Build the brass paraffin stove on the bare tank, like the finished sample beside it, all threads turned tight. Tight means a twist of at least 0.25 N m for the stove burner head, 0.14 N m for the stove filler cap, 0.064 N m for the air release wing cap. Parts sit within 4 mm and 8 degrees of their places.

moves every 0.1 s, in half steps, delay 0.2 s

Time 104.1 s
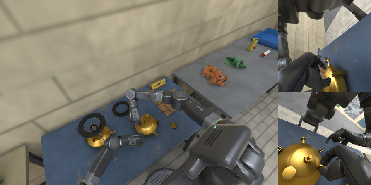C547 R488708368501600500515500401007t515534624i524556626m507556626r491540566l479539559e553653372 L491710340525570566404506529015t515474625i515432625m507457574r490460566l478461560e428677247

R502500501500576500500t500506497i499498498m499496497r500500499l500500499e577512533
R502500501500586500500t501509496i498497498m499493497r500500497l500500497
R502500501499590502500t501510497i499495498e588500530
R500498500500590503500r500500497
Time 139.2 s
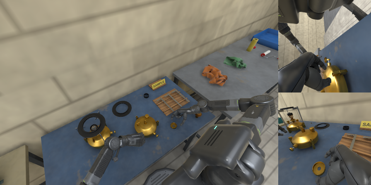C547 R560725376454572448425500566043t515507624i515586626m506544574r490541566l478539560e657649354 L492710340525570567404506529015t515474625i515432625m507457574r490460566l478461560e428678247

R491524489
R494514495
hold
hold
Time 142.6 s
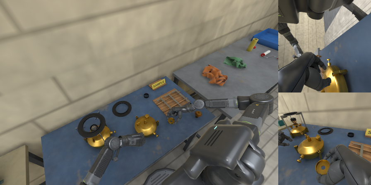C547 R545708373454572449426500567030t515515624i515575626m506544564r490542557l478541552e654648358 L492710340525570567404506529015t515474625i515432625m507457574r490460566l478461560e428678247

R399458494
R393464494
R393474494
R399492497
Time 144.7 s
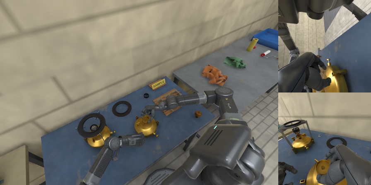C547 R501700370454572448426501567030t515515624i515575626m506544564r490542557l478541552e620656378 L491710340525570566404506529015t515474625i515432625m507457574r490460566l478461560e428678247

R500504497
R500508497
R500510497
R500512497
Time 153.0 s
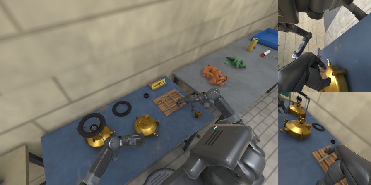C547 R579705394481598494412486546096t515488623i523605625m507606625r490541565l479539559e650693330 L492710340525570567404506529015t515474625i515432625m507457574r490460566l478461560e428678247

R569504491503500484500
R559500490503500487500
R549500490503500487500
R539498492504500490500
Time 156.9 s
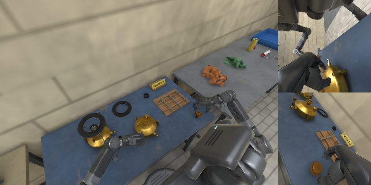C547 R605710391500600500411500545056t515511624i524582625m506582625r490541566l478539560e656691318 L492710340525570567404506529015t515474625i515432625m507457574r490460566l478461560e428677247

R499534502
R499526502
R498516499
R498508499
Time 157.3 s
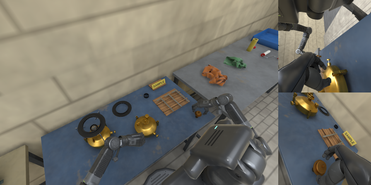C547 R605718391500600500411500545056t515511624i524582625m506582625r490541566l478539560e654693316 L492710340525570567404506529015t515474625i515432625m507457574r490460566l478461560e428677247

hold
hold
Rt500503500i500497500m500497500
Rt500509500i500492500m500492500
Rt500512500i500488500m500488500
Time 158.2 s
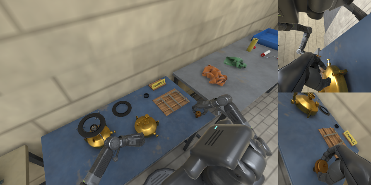C547 R605719391500600500411500545037t515520625i524571625m506573626r490541566l479539560e654694315 L492710340525570567404506529015t515474625i515432625m507457574r490460566l478461560e428677247

Rt501510497i499496499r500500497
Rt500508498i499494499m500494499r500500497l501500497
Rt500508499
Rr500500497
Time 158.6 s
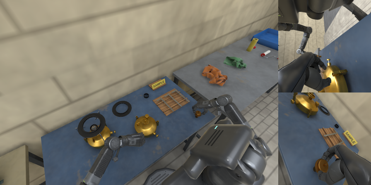C547 R605719391500600500411500545034t516523624i523572625m506573625r490541563l479539557e654694315 L492710340525570567404506529015t515474625i515432625m507457574r490460566l478461560e428677247

Rr500500497l500500498
hold
Rt500510498i500496500m500496499r500501497l500500498
R500492500 L500502497500502500500
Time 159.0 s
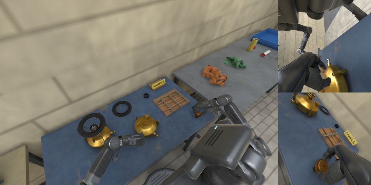C547 R605719391500600500411500545034t515522624i523571625m506572625r490540559l479539554e654694315 L492710340525570567404506529015t515474625i515432625m507457574r490460566l478461560e428677247

R500482500 L498502493500504500500
R499460502r499501499l500501499 L498502490500506500500
R497440500 L498502490500506500500
R498420499t501510498i499495499m500495499r499501499 L498502496500504500500
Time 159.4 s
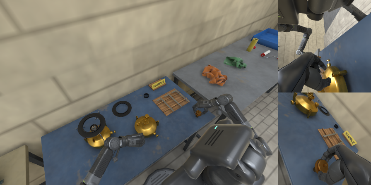C547 R605715391500600500411500545034t515522624i524571625m506572625r490541557l479540552e655693316 L492711339526571566405506531015t515474625i515432625m507457574r490460566l478461560e428677247

R498414499t501512498i499494499m500494499r500501499l500501499
R499430502t501514497m500493498 L500500500
R499452502i499493499r500501499l500501499
R500474500t501516496i499491498m499491497
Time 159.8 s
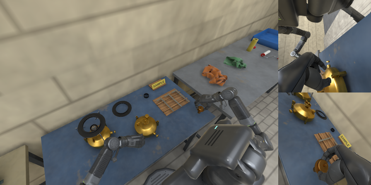C547 R605701391500600501411500545034t515523624i524571625m506572625r490542556l478541551e657689321 L492711338527571565406506533015t515474625i515432625m507457574r490460566l478461560e428678247

hold
R498498499
hold
hold
hold
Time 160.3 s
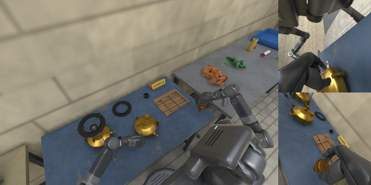C547 R605696391500600500411500545033t515523624i524570625m506571625r490543556l478542551e658686324 L492711338527571565406506533015t515474625i515432625m507457574r490460566l478461560e428678247

hold
L497500500
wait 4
R496500499500498500500
R490504499500496500500
R483508498500492500500e492508509
R477512499500490500500e488512511
R470514498500486500500e485514514
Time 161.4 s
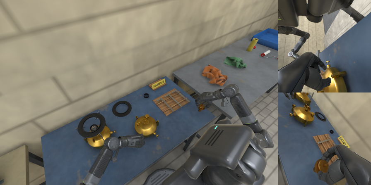C547 R604697391500600500410500544033t515523624i524570625m506571625r490543556l478542551e658686324 L491711338527571565406506533015t515474625i515432625m507457574r490460566l478461560e428678247

R462516498500482500500e484512518
R453518496500480500500e480512523
R447518494500478500500e478512526
R443516492500476500500e475514529
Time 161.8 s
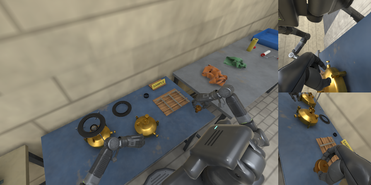C547 R598700391500600500406500535033t515523624i524570625m506571625r490543556l478542551e655689327 L491711338527571565406506533015t515474625i515432625m507457574r490460566l478461560e428678247

R437516493500472500500e471512533
R433514492500470500500e467510538
R427510489502468501500e464510541
R423508488502466501500e459510547
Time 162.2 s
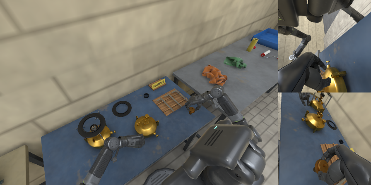C547 R585704389501600500401501515033t515523624i524570625m506571625r490543556l478542551e648691335 L491711338527571565406506533015t515474625i515432625m507457574r490460566l478461560e428677247

R420504485499464502500e452508551
R417500483499462502500
R414498480500460500500
R409492479502456501500
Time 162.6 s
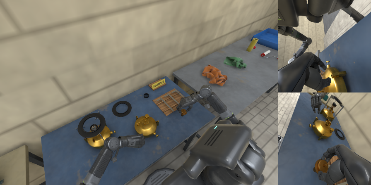C547 R571706387500600500400500494033t515523624i524570625m506571625r490543556l478542551e641693343 L491711338527571565406506533015t515474625i515432625m507457574r490460566l478461560e428678247

R408488475499454502500
R407484472499454502500e423490557
R407480469500450500500e420480558
R408476465502448501500e416474557
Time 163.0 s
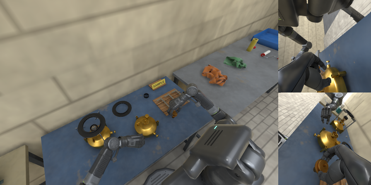C547 R552705383500600500407500463033t515523624i524570625m506571625r490543556l478542551e627693355 L491711339527571565406506533015t515474625i515432625m507457574r490460566l478461560e428678247

R407472461500444503500e409468553
R408470456499442502500e405458550
R412468458499442502500e404448546
R419468456500440500500e405440542
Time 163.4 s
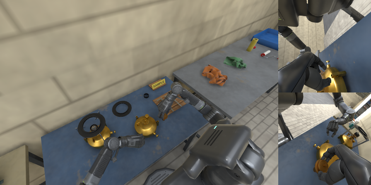C547 R530700374500600500431500428033t515523624i524570625m506571625r490543556l478542551e604685369 L491711339527571565406506533015t515474625i515432625m507457574r490460566l478461560e428678247

R425466455502440501500e407432536
R434466460500442503500e415426530
R444470467499444502500e422422522
R456474475500450500500e432420517
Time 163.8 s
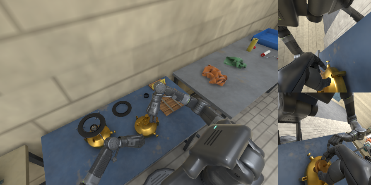C547 R515694367500600501463501407033t515523624i524570625m506571625r490543556l478542551e589675376 L491711339527571565406506533015t515474625i515432625m507457574r490460566l478461560e428678247

R463474481500456500500e441418512
R473474492500460500500e449424506
R479474503499466502500e460426503
R486476509499472502500e467430501
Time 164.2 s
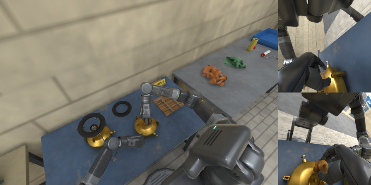C547 R505689361500600500499500400033t515523624i524570625m506571625r490543556l478542551e575659379 L491711339527571565406506533015t515474625i515432625m507457574r490460566l478461560e428678247

R491476516500478500500e474432499
R494474519500482500500e477442496
R497474521502486501500e480446496
R500476518502488501500e486452495
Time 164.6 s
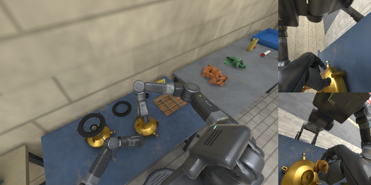C547 R501683363500600500522500402033t515523624i524570625m506571625r490543556l478542551e566641379 L491711339527571565406506533015t515474625i515432625m507457574r490460566l478461560e428678247

R501480520500490500500e491460495
R501482517500494500500e491470495
R502484513500496500500e493480496
R502486507e495482496 Le500494500
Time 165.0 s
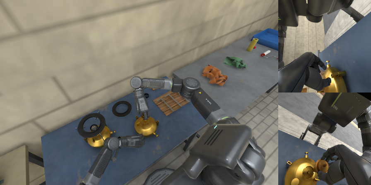C547 R501679368500600500530500405033t515523624i524570625m506571625r490543556l478542551e564633378 L491711339528571565406506533015t515474625i515432625m507457574r490460566l478461560e428678247

R502494504
hold
hold
hold
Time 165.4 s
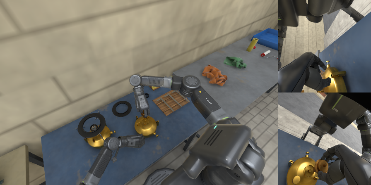C547 R501677369500600500531500405033t515523624i524570625m506571625r490543556l478542551e564631378 L491711339528571565406506533015t515474625i515432625m507457574r490460566l478461560e428677247

hold
Rt500515497i499491498m501492498
R504500498
R505500497
R504498498
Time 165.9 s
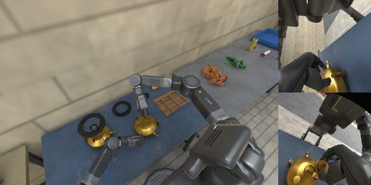C547 R501677369500600500531500405033t515523624i524570625m506571625r490543556l478542551e563631378 L491711339527571565406506533015t515474625i515432625m507457574r490460566l478461560e428677247

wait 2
Rt502516497
R501502498
R501512498
R501526498
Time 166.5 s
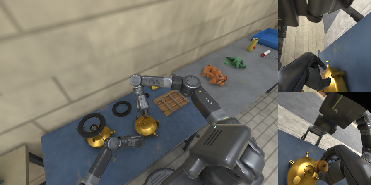C547 R501677369500600500531500405033t514522624i524569625m507571625r490543556l478542551e564631378 L491711339527571565406506533015t515474625i515432625m507457574r490460566l478461560e428677247

R503540500
R503546500
R503538500
R501524498
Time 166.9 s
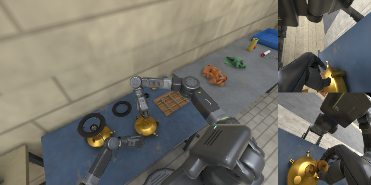C547 R501682369500600500531500405033t515522625i524570625m507571625r490543556l478542551e564634378 L491711339527571565406506533015t515474625i515432625m507457574r490460566l478461560e428677247

R501510498
Rt503516496
hold
hold
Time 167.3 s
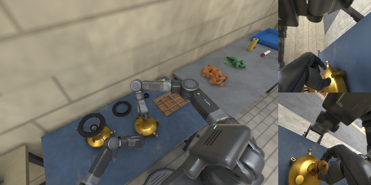C547 R501688369500600500531500405033t515522625i524570625m507571625r490543556l478542551e564637378 L491711339527571565406506533015t515474625i515432625m507457574r490460566l478461560e428677247

hold
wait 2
R504502498
R504506498e502498501
R504508498e502498501
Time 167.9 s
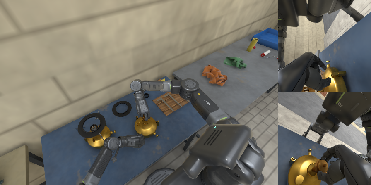C547 R501688369500600500531500405033t516522624i524570625m507571625r490543556l478542551e564637378 L491711339527571565406506533015t515474625i515432625m507457574r490460566l478461560e428677247

R501506498e497502500
R501506498e500504500
R501506498e500502500
R503510500e500504500
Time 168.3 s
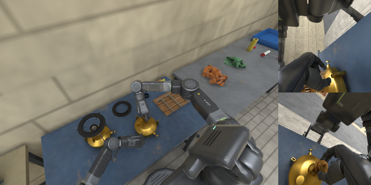C547 R501690369500600500531500405033t516522624i524570625m507571625r490543556l478542551e564637379 L491711339528571565406506533015t515474625i515432625m507457574r490460566l478461560e428678247

R503508500
R501506498
R501504498500502500500
R501502498500518500500
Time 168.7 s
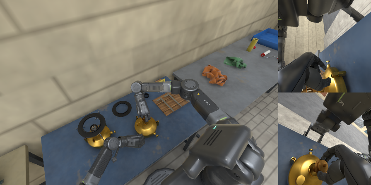C547 R502692369500600500531500405033t516522624i524569625m507571625r490543556l478542551e564638378 L491711339527570565406506533015t515474625i515432625m507457574r490460566l478461560e428677247

R501502498500538500500
R501502498502560501500t500517496m499494498e556498518
R501502498502574501500
R501502498500582500500
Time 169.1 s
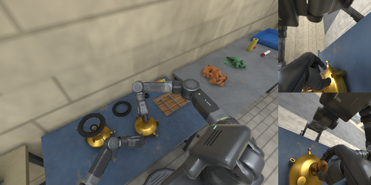C547 R501692369500600500519500402033t516522624i524569625m507570625r490543556l478542551e567639380 L491711339528571565406506533015t515474625i515432625m507457574r490460566l478461560e428677247

R501502498500582500500e580494515
R501502498500582500500
R501502498500582500500
R501502498502582501500e568474504
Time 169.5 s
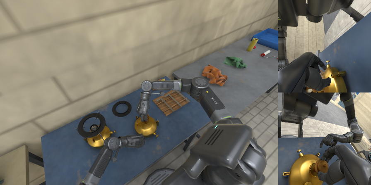C547 R502692369500600500465500406033t515522624i524569625m506571625r490543556l478542551e582638383 L491711339528571565406506533015t515474625i515432625m507457574r490460566l478461560e429677246

R501502498502582501500
R501502498500580500500t503517496
R500502500500578500500e528444493
R500502500500572500500e511424488
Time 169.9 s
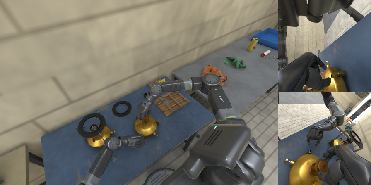C547 R501692369500600500419500442033t514522624i524569625m506571625r490543556l478542551e596633384 L491711338528571565406506533015t515474625i515432625m507457574r490460566l478461560e428678247

R501502498500566500500
R503502497501564498500e497462492
R503502497500566497500e500512503
R503502500498568499500e493536508
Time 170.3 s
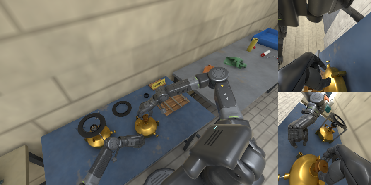C547 R501692369499600500400499495033t514522624i524569625m506571625r490543556l478542551e599619382 L491711338527571565406506533015t515474625i515432625m507457574r490460566l478461560e428678247

R503502500500574500500t505516497m500492498
R501502498501580498500
R501502498500582497500
R501502498500582497500
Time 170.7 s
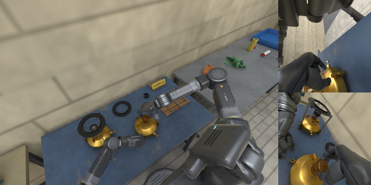C547 R501692369499600500410499543033t515523624i524570625m506572625r490543556l478542551e595624383 L491711339527571565406506533015t515474625i515432625m507457574r490460566l478461560e428678247

R501502498500584497500
R501502498500582497500e417498488
R501502498500572497500
R501502498500556497500
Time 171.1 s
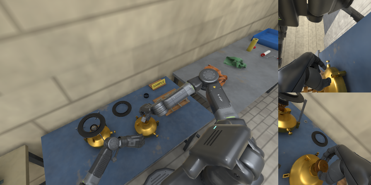C547 R501692369499600500442500582033t516523624i524570625m506571625r490543556l478542551e585624382 L491711339527571565406506533015t515474625i515432625m507457574r490460566l478461560e428678247

R503502497498534499500
hold
hold
R504500498t502513497i499493498m500494498
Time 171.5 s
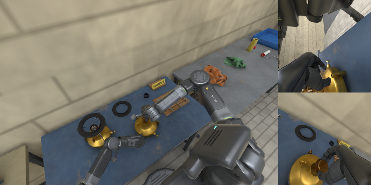C547 R501692369499600500480499598033t516523624i524570625m506571625r490543556l478542551e574624380 L491711339527571565406506533015t515474625i515432625m507457574r490460566l478461560e428677247

R504498498t501505499i499497499m500498499
Rt500499500i500501500m500501500
R503496500498496499500i500501500m500501500
R503496500500476500500t500498500i500501500m500501500
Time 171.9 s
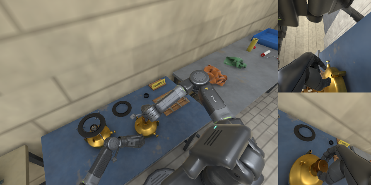C547 R501692369499600500480500598034t516522624i524570625m506572625r490543556l478542551e574624380 L491711339528571565406506533015t515474625i515432625m507457574r490460566l478461560e428677247

R503496500500448500500t500498500i500502500m500502500e550492509
R503498500500422500500t499494500i500505500m500505500r500500501l500500501
R503500500500402500500i500506500m500505500r500498504l500499504e591500511
R503500500500396500500r500499504l501497504
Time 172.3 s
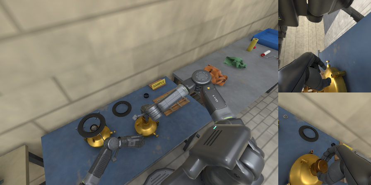C547 R501692369500600500456500590039t516520625i524573625m506574625r490543556l478542551e583624382 L491711338528570565406506533015t515474625i515432625m507457574r490460566l478461560e428677247

R502498501499398502500r500498506l500499504e572492500
R500498500499408502500l500500502
R499498502499420502500r500500504l501500502
R500498500499430502500r500500502l501500502
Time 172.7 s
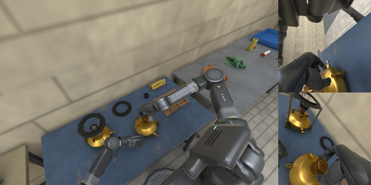C547 R502692369501600500411501546049t515515625i524578625m506578625r490541560l478539555e596623383 L491711339527571565406506533015t515474625i515432625m507457574r490460566l478461560e428678247

R499498502500432503500r500500502
R499498502502432501500r500500502l500500502e502544507
R500500500502430501500r500500502e494574510
R501500498500422500500e482592508
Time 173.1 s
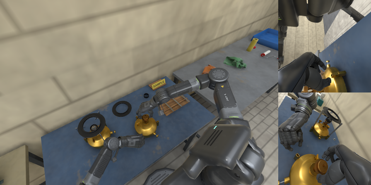C547 R501692369501600499400500495049t515515625i524579625m506579625r490541564l479540557e600624383 L491711339527571565406506533015t515474625i515432625m507457574r490460566l478461560e428677247

R503500500500410500500l500500501
R501500498500398500500
R498500499500394500500
R500500497500392500500
